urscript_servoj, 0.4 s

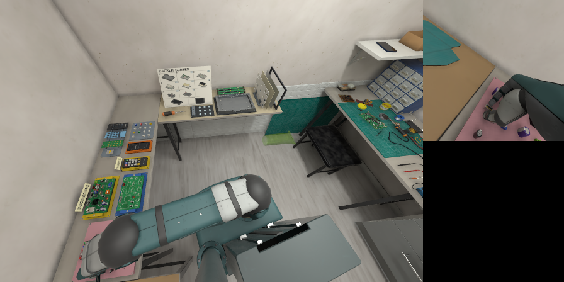R joints -91 71 77 -5 17, 25 679 827, -17 4 -98, 21 98 0, 6, tips 15 32 125, 15 62 126, 6 44 74. Torso joints 745. Base. Camera 6 151 1684, 51 -18 -84, -32 -95 0
servoj([-1.5865, 1.2306, 1.3358, -0.0936, 0.2921])
rq_move(238)
set_thumb([0.015, 0.032, 0.125])
set_index([0.015, 0.062, 0.126])
set_middle([0.006, 0.044, 0.074])
set_torso([0.745])
set_base([0.000, 0.000, 0.0000])

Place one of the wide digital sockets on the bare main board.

servoj([-1.5875, 1.2287, 1.3381, -0.0946, 0.2928])
rq_move(255)
set_thumb([0.015, 0.038, 0.125])
set_index([0.016, 0.055, 0.126])
set_middle([0.006, 0.043, 0.074])
